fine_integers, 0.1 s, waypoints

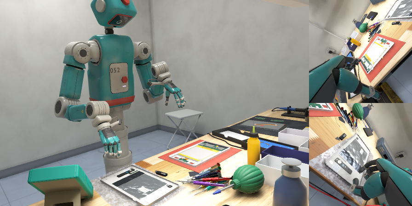R 324 -196 58, 0 0 -100, 100 -9 0, 8, tips 11 18 72, 11 44 73, 4 29 49, -6 27 44, -14 26 40. L 274 120 166, 0 0 -100, -100 0 0, 63, tips 10 8 81, 14 -69 82, 3 -70 83, -8 -70 80, -19 -69 68. Camera 953 -549 343, -75 63 -17, 65 76 -7
32400,-19620,5794,23145,21213,-66,794,1138,1828,7231,1141,4359,7265,400,2866,4902,-648,2660,4380,-1428,2575,3969,27417,11963,16579,22200,-22204,-45,6340,991,762,8133,1394,-6946,8210,266,-6977,8270,-830,-7025,8021,-1858,-6866,6760

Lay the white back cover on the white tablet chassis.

32400,-19619,4594,23154,21214,-68,745,1145,1834,7231,1164,4316,7269,398,2868,4912,-651,2660,4388,-1328,2576,3922,27569,11833,15379,22205,-22213,0,6340,991,762,8133,1394,-6946,8210,266,-6977,8270,-829,-7024,8021,-1858,-6866,6760
